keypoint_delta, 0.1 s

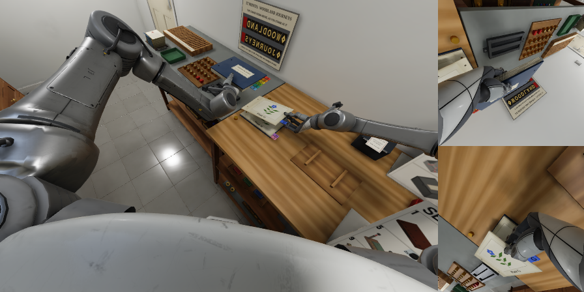R 338 541 524, -62 16 76, 19 98 -6, 0, tips 17 43 134, 25 56 136, 7 55 135, -12 53 131. L 69 365 638, 29 -47 83, -8 -88 -47, 29, tips 26 -86 118, 33 -127 126, 6 -135 133, -21 -127 127. Base. Head 9 57. Camera 1512, 0 84 54, 100 0 0

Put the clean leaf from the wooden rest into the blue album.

R500506500499501500499501500t504546471i492468481m498488494r501492496 L500499500501512506499485493t505479478i497529508m500500501r500503502 B500500500
